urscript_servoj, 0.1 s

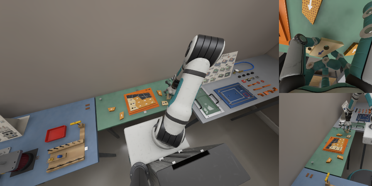R joints 40 35 121 0 25 90, 395 -283 66, 0 0 -100, -64 -77 0, 41, tips 0 -37 146, 110 -36 130, 14 19 147, -15 19 147, 20 7 93. Torso joints 753. Base. Camera 9 163 867, 53 -17 -83, -30 -95 0
servoj([0.7016, 0.6044, 2.1053, -0.0037, 0.4289, 1.5624])
rq_move(189)
set_thumb([0.000, -0.037, 0.146])
set_index([0.110, -0.036, 0.130])
set_middle([0.014, 0.019, 0.147])
set_ring([-0.015, 0.019, 0.147])
set_little([0.020, 0.007, 0.093])
set_torso([0.753])
set_base([0.000, 0.000, 0.0000])

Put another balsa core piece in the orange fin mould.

servoj([0.5984, 0.5774, 2.1478, 0.0071, 0.4157, 1.2859])
rq_move(212)
set_thumb([0.000, -0.032, 0.144])
set_index([0.111, -0.036, 0.129])
set_middle([0.015, 0.016, 0.146])
set_ring([-0.014, 0.016, 0.145])
set_base([0.000, 0.000, -0.0001])
